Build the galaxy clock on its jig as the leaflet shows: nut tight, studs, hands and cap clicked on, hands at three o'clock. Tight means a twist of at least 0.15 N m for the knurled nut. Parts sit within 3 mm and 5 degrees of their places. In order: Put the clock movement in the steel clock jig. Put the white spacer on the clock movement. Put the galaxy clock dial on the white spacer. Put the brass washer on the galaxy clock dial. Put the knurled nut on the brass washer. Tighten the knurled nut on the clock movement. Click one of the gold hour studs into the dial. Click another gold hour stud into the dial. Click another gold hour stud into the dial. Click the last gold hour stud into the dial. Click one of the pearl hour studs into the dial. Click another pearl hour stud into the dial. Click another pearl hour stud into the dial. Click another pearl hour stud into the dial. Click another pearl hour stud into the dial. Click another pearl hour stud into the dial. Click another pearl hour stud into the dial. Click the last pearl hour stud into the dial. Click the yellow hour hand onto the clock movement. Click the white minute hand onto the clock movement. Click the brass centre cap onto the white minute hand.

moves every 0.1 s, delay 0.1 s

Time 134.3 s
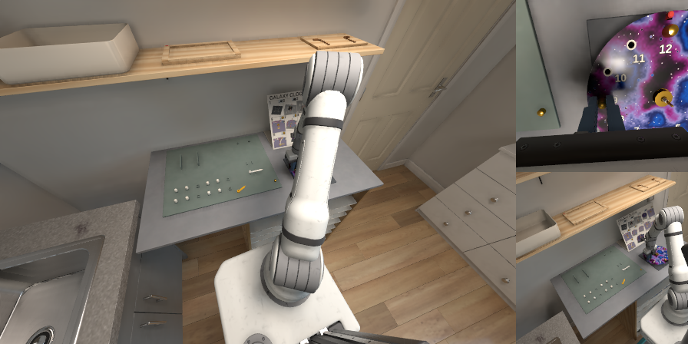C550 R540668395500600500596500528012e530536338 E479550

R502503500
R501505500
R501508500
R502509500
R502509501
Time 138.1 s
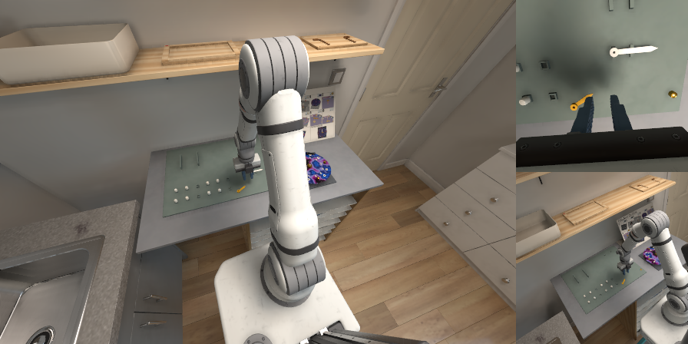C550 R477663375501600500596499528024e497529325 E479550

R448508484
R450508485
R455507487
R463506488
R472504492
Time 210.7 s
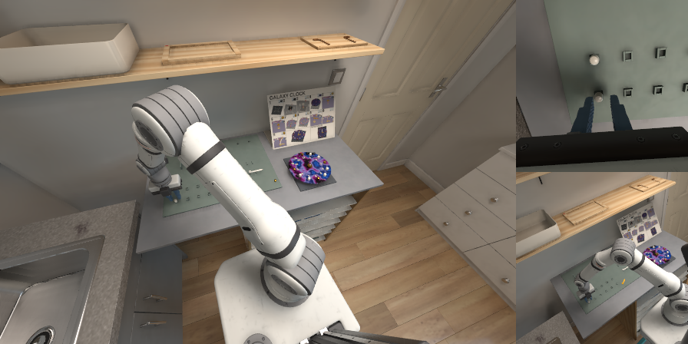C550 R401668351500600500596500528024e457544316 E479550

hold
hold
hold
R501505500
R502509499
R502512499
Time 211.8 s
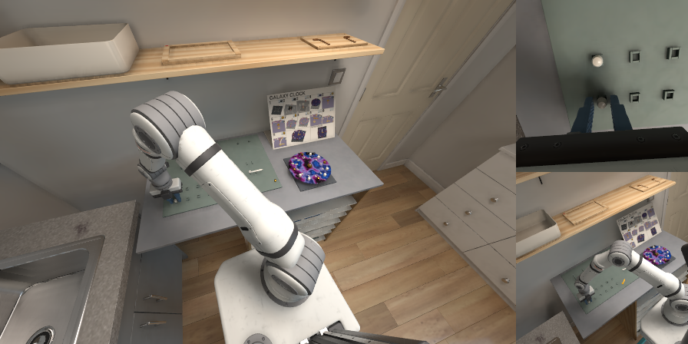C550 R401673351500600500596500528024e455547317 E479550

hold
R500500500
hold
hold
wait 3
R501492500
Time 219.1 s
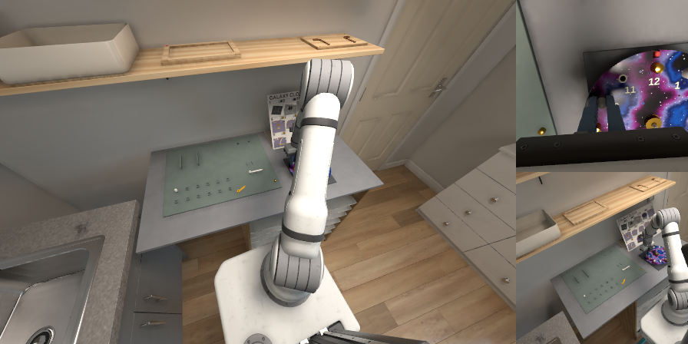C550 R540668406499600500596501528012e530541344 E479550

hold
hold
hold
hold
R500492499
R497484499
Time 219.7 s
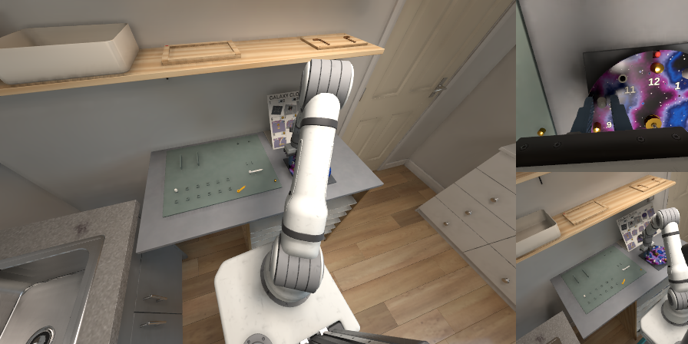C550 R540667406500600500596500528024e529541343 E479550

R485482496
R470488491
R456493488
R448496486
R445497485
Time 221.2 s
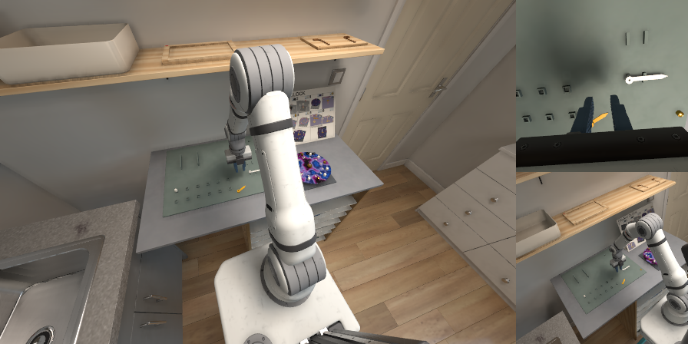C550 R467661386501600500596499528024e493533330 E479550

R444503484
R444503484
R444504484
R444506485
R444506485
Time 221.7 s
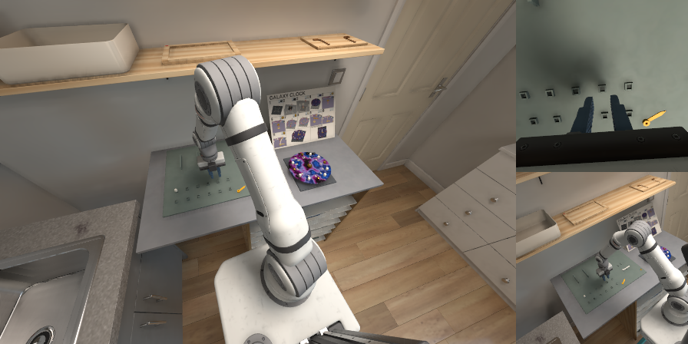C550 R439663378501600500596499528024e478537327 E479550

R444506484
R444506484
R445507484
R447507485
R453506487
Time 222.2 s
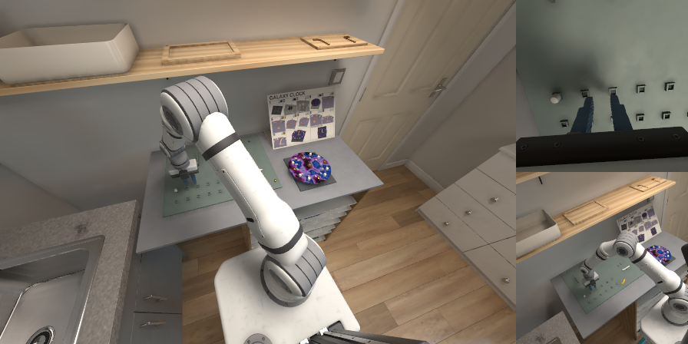C550 R411666369501600500596499528024e462545324 E479550

R460504489
R470503491
R479502494500500501500
R490501497
R496500499
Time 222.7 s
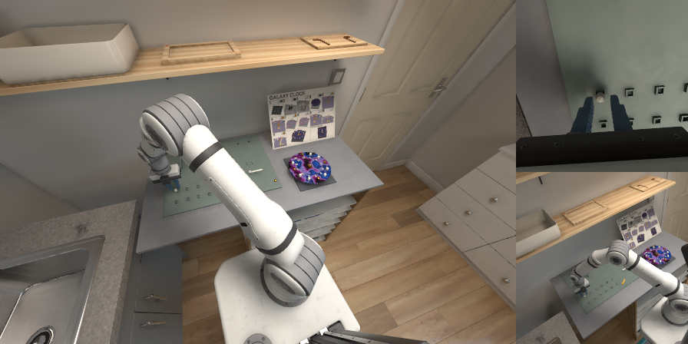C550 R397668366501600500596499528024e455551323 E479550

hold
R500500500
hold
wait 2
R501504499
R501509499
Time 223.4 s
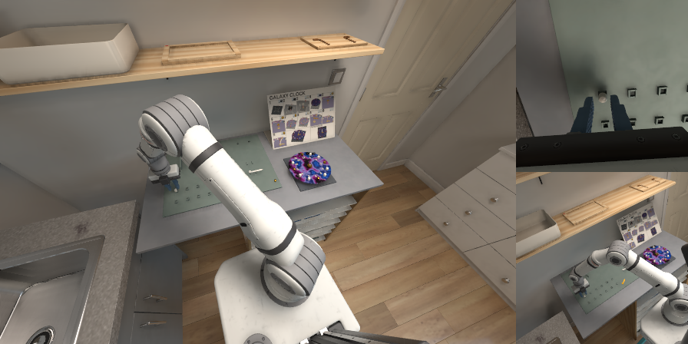C550 R396668366500600500596500528024e455551323 E479550

R501512499
R501511500
R501507500
hold
hold
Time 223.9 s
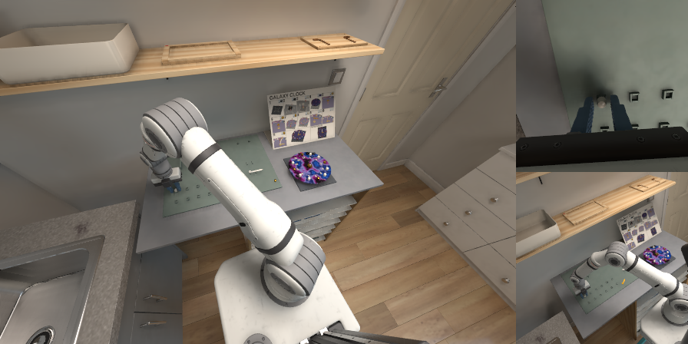C550 R397673365500600500596500528024e453553324 E479550

R500499500500500500476
hold
hold
R500500500
hold
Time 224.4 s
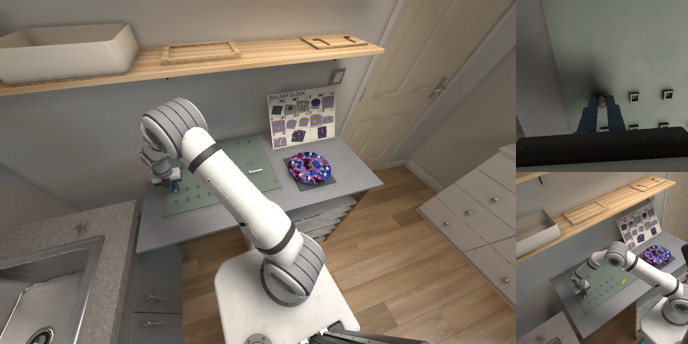C550 R397673365500600500596500528012e453553324 E479550

hold
R501492500
R504485501
R516484505
R529489510
R542492515
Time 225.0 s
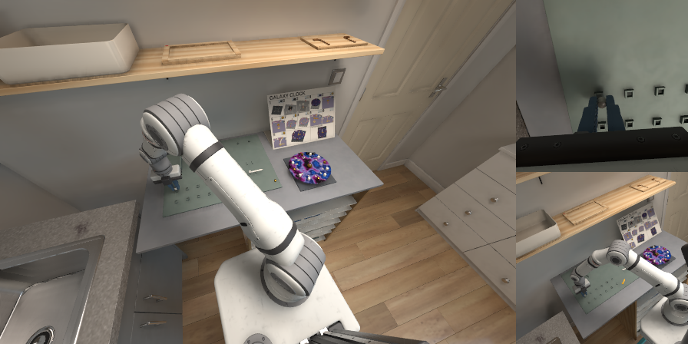C550 R403667368500600500596500528012e458548324 E479550

R549493516
R553494517
R553494518
R554494518
R554494518
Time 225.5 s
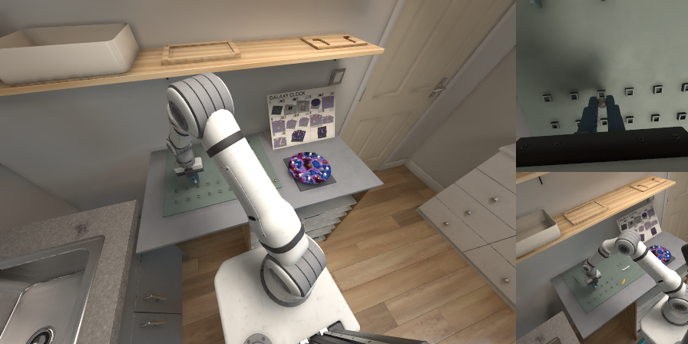C550 R426665375500600500596500528012e473540327 E479550

R554494518
R554495518
R554496518
R554496518
R554496518
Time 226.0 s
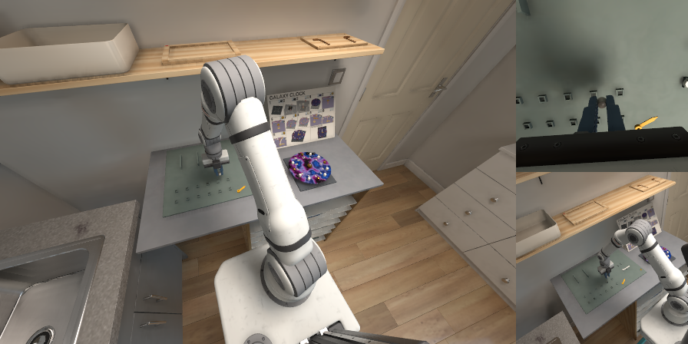C550 R456662386499600500596501528012e487535331 E479550

R554497518
R554498518
R554499518
R554499518
R554500518
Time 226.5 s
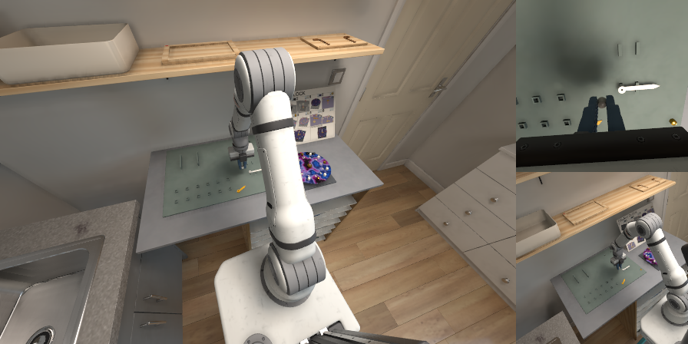C550 R483661395499600500596501528012e501534334 E479550

R554500518
R554501518
R554501518
R554502518
R554502519
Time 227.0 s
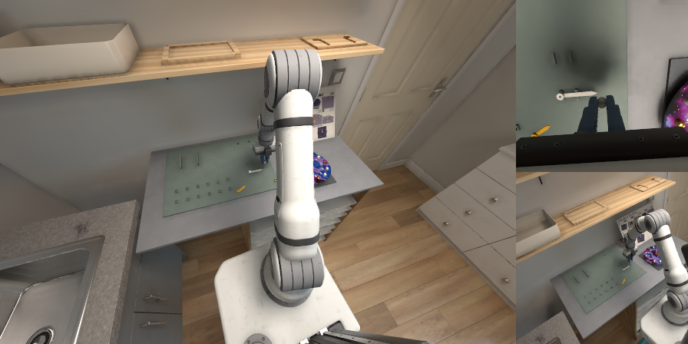C550 R508661403499600500596501528012e515536340 E479550

R554503518500500499500
R553503517
R551502516
R545502515
R538502513
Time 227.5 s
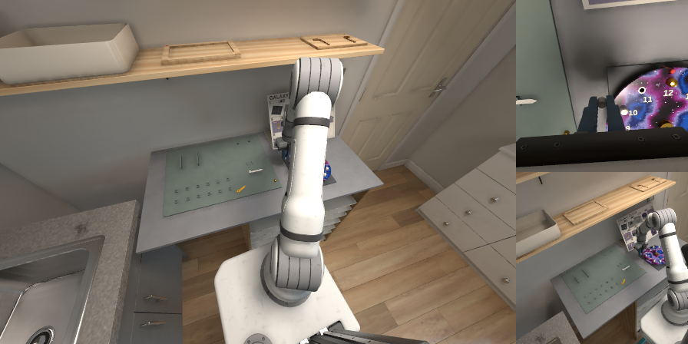C550 R535663412499600499596501528012e527542345 E479550

R528501510
R520500506
R511500503
hold
hold
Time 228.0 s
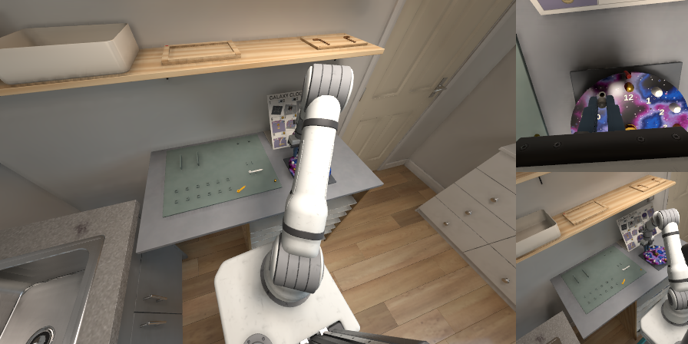C550 R546663416500600500596501528012e532544347 E479550

hold
hold
R499503500
R499506500
R499508500
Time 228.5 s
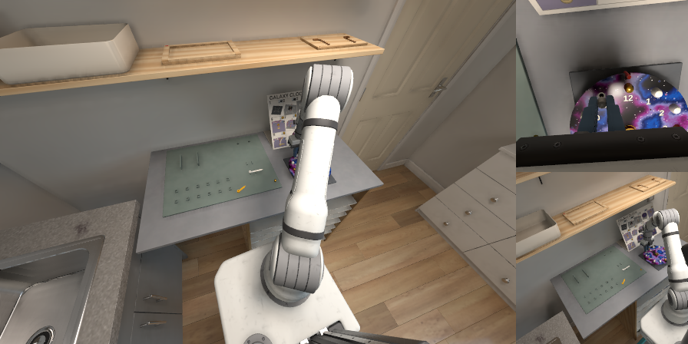C550 R545665416500600500596500528012e532545348 E479550

R500507500501500500500
R500506499
R500505499
R500504500
hold
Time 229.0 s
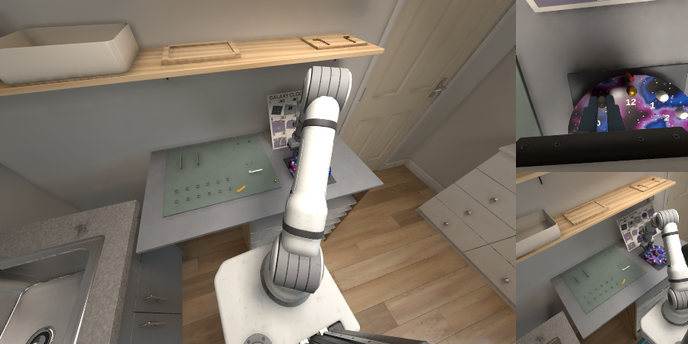C550 R545668416500600500596500528012e532546349 E479550

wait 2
R501500499
hold
R501502499
R501505499
R501507499
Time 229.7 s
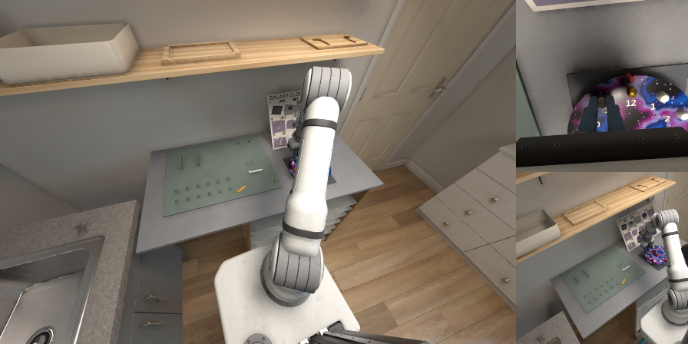C550 R546668416500600501596500528012e532546349 E479550

R501509499
R501509499
hold
hold
R501505499
R501502499
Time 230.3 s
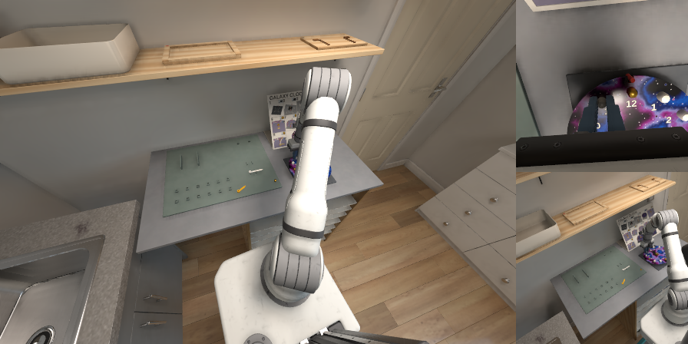C550 R546668416499600501596500528012e533546349 E479550

R500499499
R500496500
hold
hold
hold
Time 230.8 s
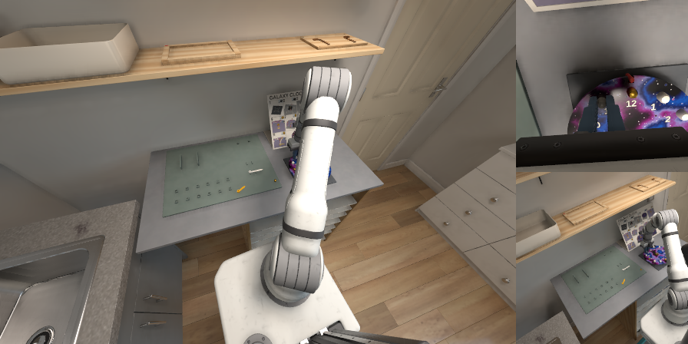C550 R545668416499600501596500528012e532546349 E479550

R500500500
R500501500499500499512
hold
R500500499500500500500
hold
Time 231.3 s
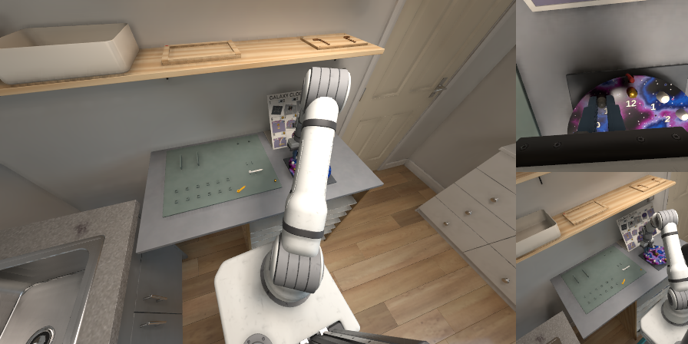C550 R545668416500600500596500528022e532546349 E479550

R500500499
hold
hold
R500500500
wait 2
R500491500
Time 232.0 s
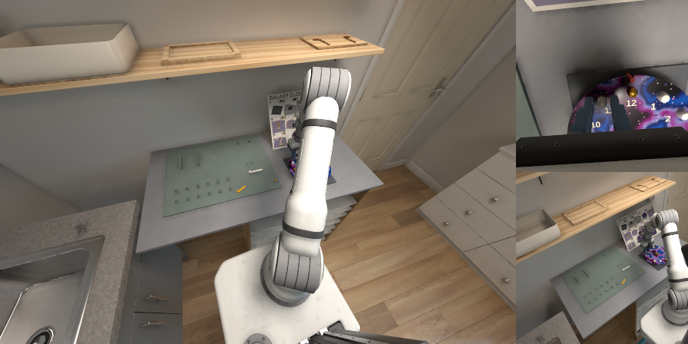C550 R545668416500600500596500528024e532546349 E479550

R498484498500501500500
R488481491500505500500
R475487483500510500500
R462493476500514500500
R456498471500518500500
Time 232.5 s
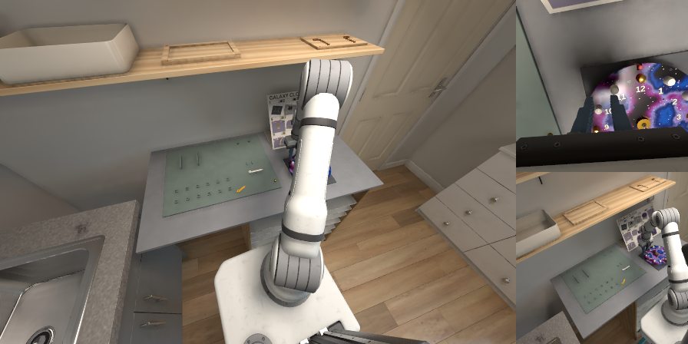C550 R537661410500600501599500516024e527539343 E479550

R452500468500519500500
R451501467500519501500
R451502467499519501500
R452504467499520501500
R452505468500520501500
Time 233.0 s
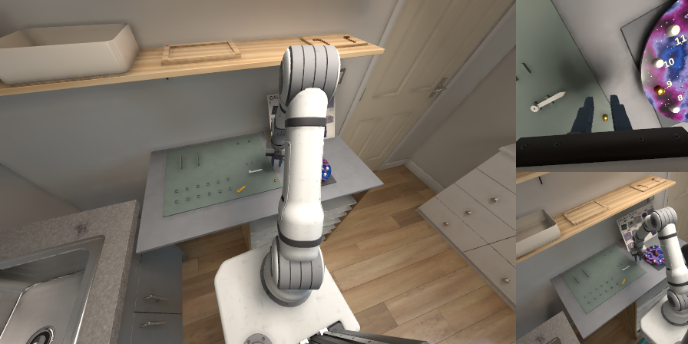C550 R510663392501600500598499479024e515532334 E479550

R451507467500519501500
R451508468500519501500
R452510468499519501500
R453510469499519501500
R454511469500519501500
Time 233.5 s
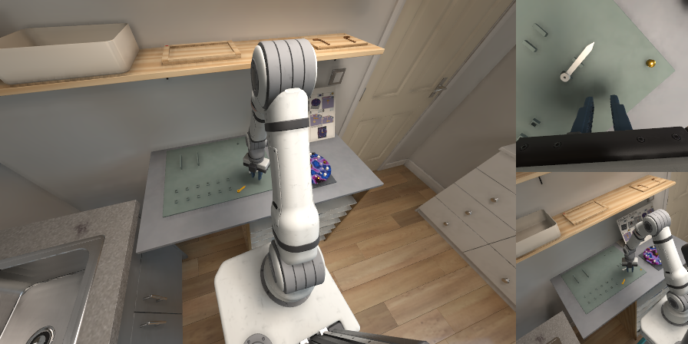C550 R486667375501600500585500447024e502530329 E479550

R458510472500517501500
R465509477500514501500
R474506483500510501500
R482504488499507501500
R490502493499504501500
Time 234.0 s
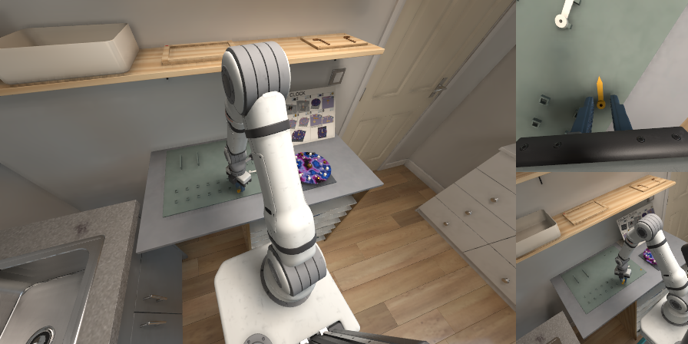C550 R471671366500600500573500431024e492531326 E479550

hold
R500500500500500500500
hold
hold
R500504500
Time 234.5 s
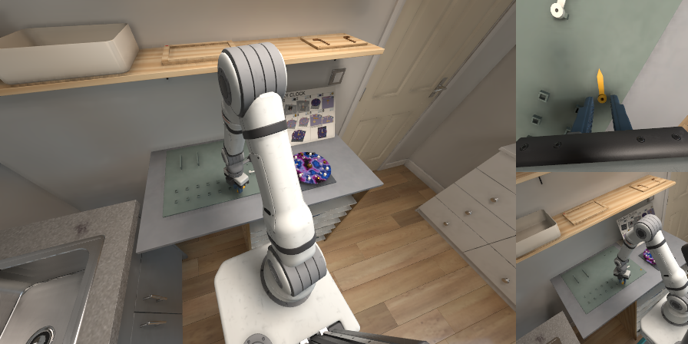C550 R471671366500600500573500431024e492531326 E479550

R500507499
R500509499
R500508500
hold
hold
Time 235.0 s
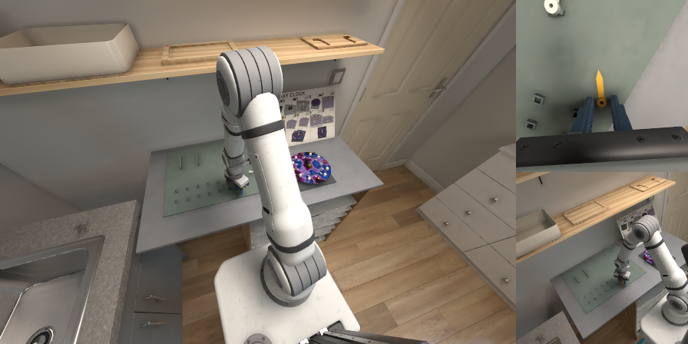C550 R471675365500600500573500431024e490533329 E479550

hold
R500500500500500500476
R500500500
hold
hold
hold
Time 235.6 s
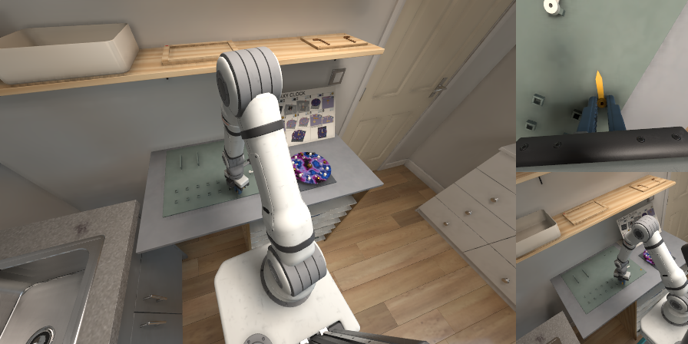C550 R471674365500600500573500431013e490533329 E479550

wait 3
R501492500
R504485501
R515483505500502500500
R527485511500505500500
R539488516500507500500
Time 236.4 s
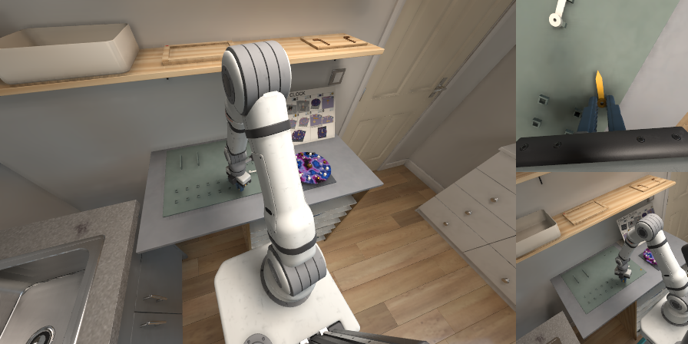C550 R477669368500600500570500429013e496529326 E479550

R547488519500508500500
R551488519500509499500
R552488520500509499500
R552490520500509499500
R552491520500509499500
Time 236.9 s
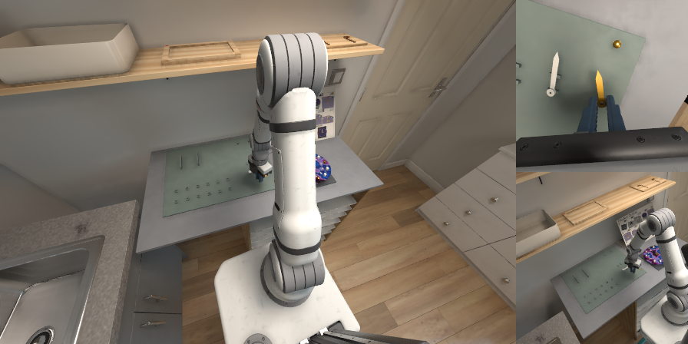C550 R501663377499600500559500419013e510527326 E479550

R552492520500509499500
R552493520500509499500
R552494520500509499500
R553495521501510499500
R553497520501510499500
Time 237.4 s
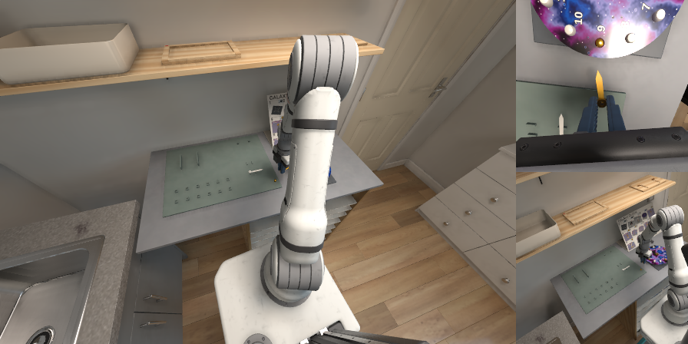C550 R530659389500600500543500410013e522529329 E479550

R552498520500509500500
R551499520500509500500
R550499519500509499500
R544499517500508499500
R537499514500506499500
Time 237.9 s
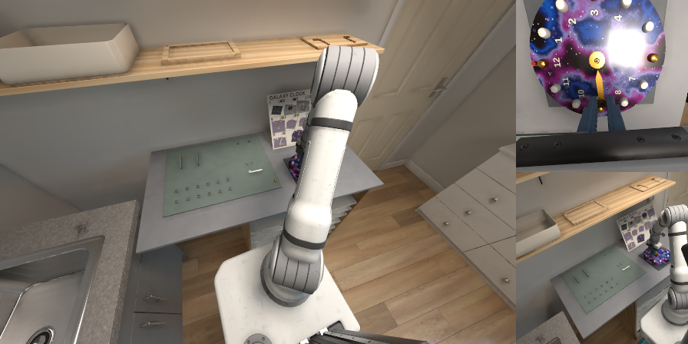C550 R554659399500600500529500404013e534534335 E479550

R527500510500505500500
R519500507
R510500504500502500500
hold
hold
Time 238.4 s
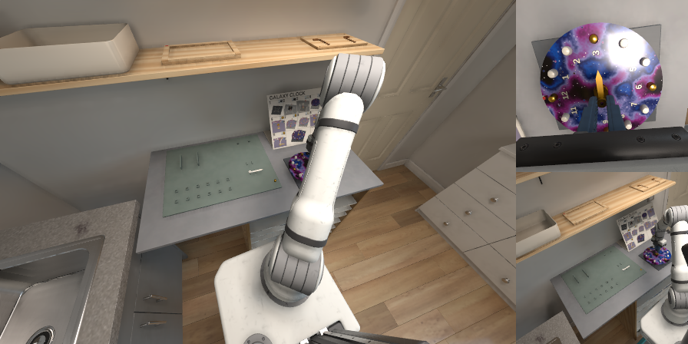C550 R561659401500600499525500403013e539537337 E479550

hold
hold
R500502501
R500505501500499500500
R500507501
R500508500
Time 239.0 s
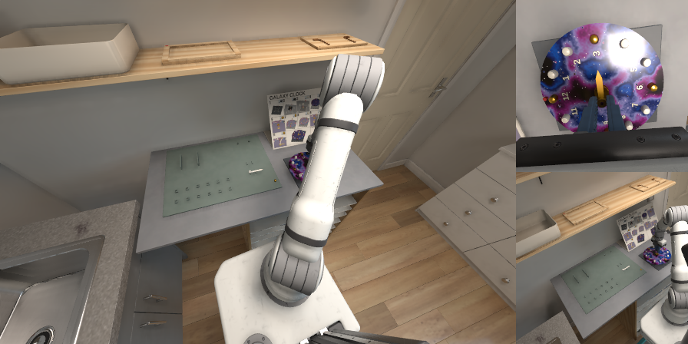C550 R561660401500600500526500403013e539538338 E479550

R500509499
R500510499
R500509500
R500508500
R500505500
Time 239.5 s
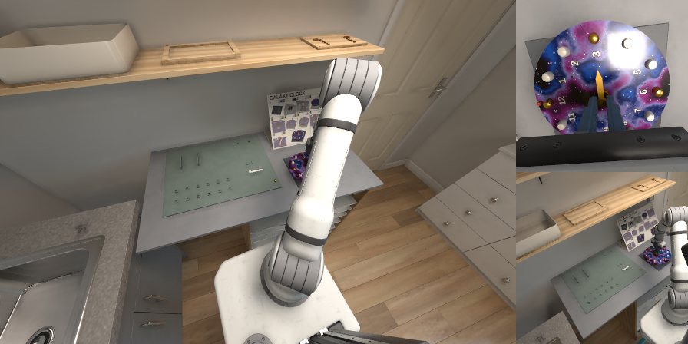C550 R561665401500600500526500403013e540540340 E479550

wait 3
R500500500
R500501500
R500503500
R500505500
R500507500
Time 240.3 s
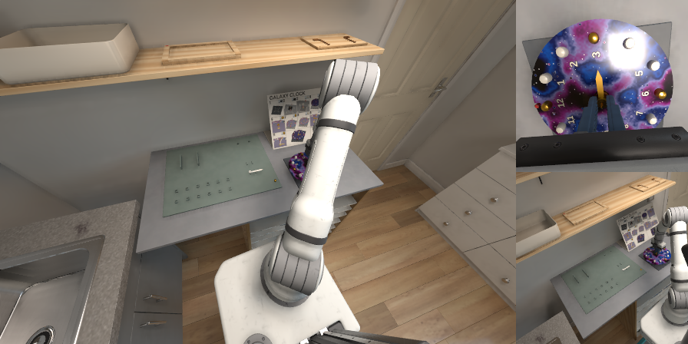C550 R561666402500600500526500403013e540541341 E479550

R500509500
R500509500500500500500
R500509500
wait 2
R500506500
R500503500
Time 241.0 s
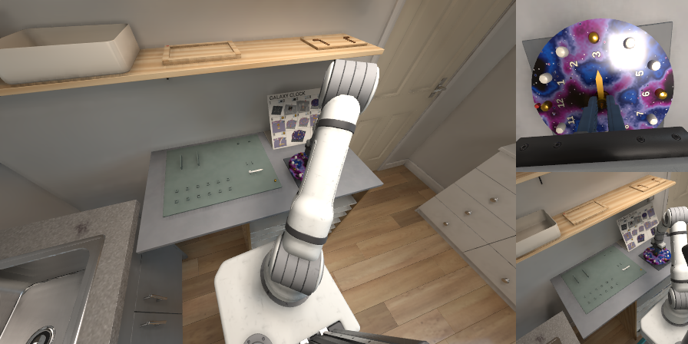C550 R561666402500600500526500403013e540541341 E479550

R500500500
R500498500
R500497500
hold
hold
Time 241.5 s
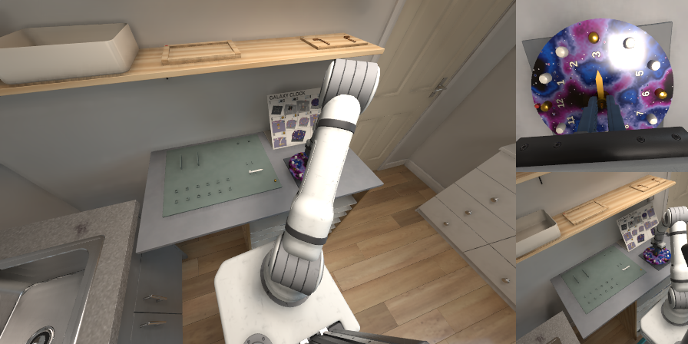C550 R561665401500600500526500403013e540540340 E479550

hold
R500500500
R500501499500500500511
hold
R500500500
hold
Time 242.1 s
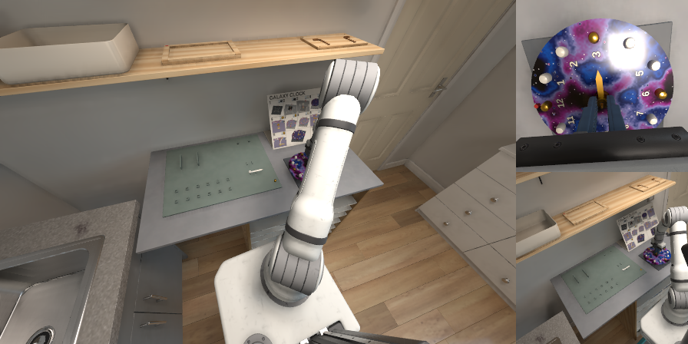C550 R561666401500600500526500403023e540540340 E479550

hold
hold
hold
R500491499
R498483499
R488479499
